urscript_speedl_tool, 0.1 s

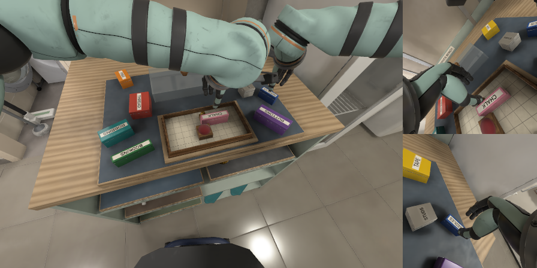R 233 314 390, 0 100 -1, 74 1 68, 32, tips 13 17 104, 18 62 105, 4 62 105. L 34 300 313, -4 100 -1, 27 0 -96, 39, tips 13 -14 105, 18 -66 105, 3 -65 105. Base. Head -3 39. Camera 402, 1 84 55, 100 -2 0

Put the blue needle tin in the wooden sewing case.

speedl(in_tool([0.014, 0.000, 0.000, 0.01, -0.02, 0.08]), a=5) # right
rq_move(151) # right
set_thumb([0.000, 0.000, 0.000]) # right
set_index([0.000, 0.000, 0.000]) # right
set_middle([0.000, 0.000, 0.000]) # right
speedl(in_tool([-0.155, -0.154, -0.029, 0.04, 0.06, -0.17]), a=5) # left
rq_move(34) # left
set_thumb([0.000, 0.049, 0.001]) # left
set_index([0.000, -0.055, 0.001]) # left
set_middle([0.000, -0.056, 0.001]) # left
set_base([0.000, 0.000, 0.00])
set_head([0.00, 0.00])
